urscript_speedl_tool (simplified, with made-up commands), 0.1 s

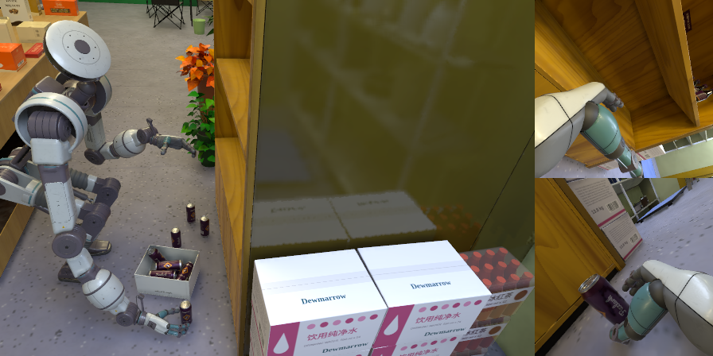R -308 1601 1083, 73 41 55, 60 1 -80, 81, tips 22 7 154, 30 109 155, 6 109 155. L -359 906 1504, 36 -1 -93, -92 -14 -36, 119, tips 21 13 152, 30 -130 154, 6 -130 154. Base. Camera 1657, 4 56 83, 100 -7 0

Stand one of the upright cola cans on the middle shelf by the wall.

right: speedl(in_tool([0.000, -0.001, 0.056, 0.00, 0.00, 0.00]), a=5)
right: rq_move(80)
right: set_thumb([0.000, 0.000, 0.000])
right: set_index([0.000, 0.000, 0.000])
right: set_middle([0.000, 0.000, 0.000])
left: speedl(in_tool([0.000, 0.000, 0.000, 0.00, 0.00, 0.00]), a=5)
left: rq_move(0)
left: set_thumb([0.000, 0.000, 0.000])
left: set_index([0.000, 0.000, 0.000])
left: set_middle([0.000, 0.000, 0.000])
set_base([0.000, 0.000, 0.00])
